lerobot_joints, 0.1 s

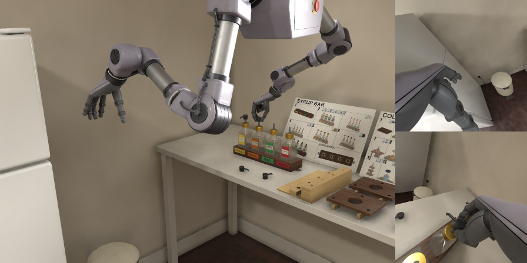R joints -29 52 91 77 -25 -27, 318 -516 199, 2 11 -99, 98 18 4, 5, tips 15 35 123, 22 63 125, 5 47 121, -12 43 55, -28 40 51. L joints -5 20 128 15 -84 13, 430 330 396, 0 0 -100, -100 0 0, 96, tips 15 12 123, 26 -105 124, 5 -106 125, -16 -106 122, -40 -102 103. Torso joints 732. Base. Camera -504 1157 703, 56 -78 -29, -82 -57 -4
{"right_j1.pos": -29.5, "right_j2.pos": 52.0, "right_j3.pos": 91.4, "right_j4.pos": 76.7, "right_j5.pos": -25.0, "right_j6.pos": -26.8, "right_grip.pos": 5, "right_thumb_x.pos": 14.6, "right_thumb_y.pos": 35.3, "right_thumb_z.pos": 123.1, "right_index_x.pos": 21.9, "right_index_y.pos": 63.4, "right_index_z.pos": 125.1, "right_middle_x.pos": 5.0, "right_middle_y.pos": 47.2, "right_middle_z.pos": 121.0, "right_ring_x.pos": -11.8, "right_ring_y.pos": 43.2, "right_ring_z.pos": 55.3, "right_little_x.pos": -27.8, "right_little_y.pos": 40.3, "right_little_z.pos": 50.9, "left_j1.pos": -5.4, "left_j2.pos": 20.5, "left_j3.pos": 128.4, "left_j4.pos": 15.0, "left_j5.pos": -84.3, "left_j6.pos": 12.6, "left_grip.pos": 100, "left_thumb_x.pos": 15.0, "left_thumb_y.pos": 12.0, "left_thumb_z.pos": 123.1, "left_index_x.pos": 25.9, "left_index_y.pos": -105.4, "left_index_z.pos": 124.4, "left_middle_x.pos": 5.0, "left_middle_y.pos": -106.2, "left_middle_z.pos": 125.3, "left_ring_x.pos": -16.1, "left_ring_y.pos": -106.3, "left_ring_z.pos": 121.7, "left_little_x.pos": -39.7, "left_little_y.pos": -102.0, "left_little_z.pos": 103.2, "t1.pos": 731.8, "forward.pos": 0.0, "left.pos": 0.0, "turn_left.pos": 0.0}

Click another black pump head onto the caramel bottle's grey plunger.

{"right_j1.pos": -28.2, "right_j2.pos": 50.3, "right_j3.pos": 90.1, "right_j4.pos": 76.6, "right_j5.pos": -25.9, "right_j6.pos": -28.5, "right_grip.pos": 0, "right_thumb_x.pos": 20.2, "right_thumb_y.pos": 66.8, "right_thumb_z.pos": 107.9, "right_index_x.pos": 19.9, "right_index_y.pos": 40.4, "right_index_z.pos": 115.1, "right_middle_x.pos": 5.0, "right_middle_y.pos": 44.2, "right_middle_z.pos": 120.0, "right_ring_x.pos": -11.6, "right_ring_y.pos": 42.6, "right_ring_z.pos": 55.8, "right_little_x.pos": -27.4, "right_little_y.pos": 39.8, "right_little_z.pos": 51.0, "left_j1.pos": -5.3, "left_j2.pos": 20.7, "left_j3.pos": 128.5, "left_j4.pos": 15.2, "left_j5.pos": -84.4, "left_j6.pos": 12.7, "left_grip.pos": 100, "left_thumb_x.pos": 15.0, "left_thumb_y.pos": 11.9, "left_thumb_z.pos": 123.1, "left_index_x.pos": 25.9, "left_index_y.pos": -105.4, "left_index_z.pos": 124.4, "left_middle_x.pos": 5.0, "left_middle_y.pos": -106.2, "left_middle_z.pos": 125.3, "left_ring_x.pos": -16.1, "left_ring_y.pos": -106.3, "left_ring_z.pos": 121.7, "left_little_x.pos": -39.7, "left_little_y.pos": -102.0, "left_little_z.pos": 103.2, "t1.pos": 731.3, "forward.pos": 0.2, "left.pos": 0.1, "turn_left.pos": 0.0}
